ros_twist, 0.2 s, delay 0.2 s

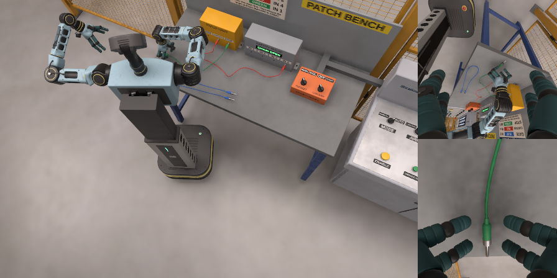R 454 24 923, 0 0 -100, -90 44 0, 36, tips 19 -26 111, 19 27 111, -19 27 111, -19 -27 112. L 365 333 1203, 2 -52 -85, 100 4 0, 112, tips 19 66 131, 19 -66 131, -19 -66 131, -19 66 131. Base. Camera -737 -539 2659, 32 13 -94, 6 -99 -12

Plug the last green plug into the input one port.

right_twist: {linear: {x: -0.004, y: 0.002, z: -0.045}, angular: {x: 0.00, y: 0.00, z: 0.00}}
right_gripper: {position: 0.030}
right_thumb: {thumb_x: 0.000, thumb_y: 0.000, thumb_z: 0.000}
right_index: {index_x: 0.000, index_y: 0.009, index_z: -0.001}
right_middle: {middle_x: 0.000, middle_y: 0.007, middle_z: 0.001}
right_ring: {ring_x: 0.000, ring_y: -0.007, ring_z: -0.003}
left_twist: {linear: {x: 0.000, y: 0.000, z: 0.000}, angular: {x: 0.00, y: 0.00, z: 0.00}}
left_gripper: {position: 0.112}
left_thumb: {thumb_x: 0.000, thumb_y: 0.000, thumb_z: 0.000}
left_index: {index_x: 0.000, index_y: 0.000, index_z: 0.000}
left_middle: {middle_x: 0.000, middle_y: 0.000, middle_z: 0.000}
left_ring: {ring_x: 0.000, ring_y: 0.000, ring_z: 0.000}
cmd_vel: {linear: {x: 0.000, y: 0.000}, angular: {z: 0.00}}
